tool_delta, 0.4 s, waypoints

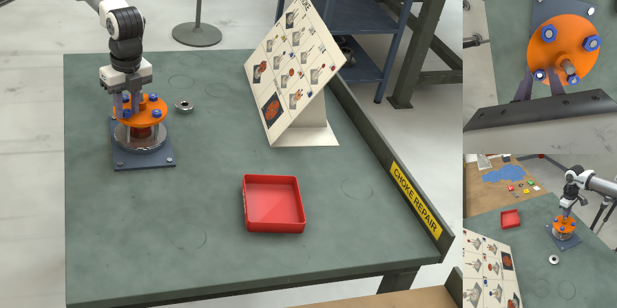R -175 770 1096, 0 100 0, 79 0 61, 31. Base. Camera 896, 6 62 78, 100 -10 0

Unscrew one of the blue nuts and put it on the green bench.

R500500500500500610500
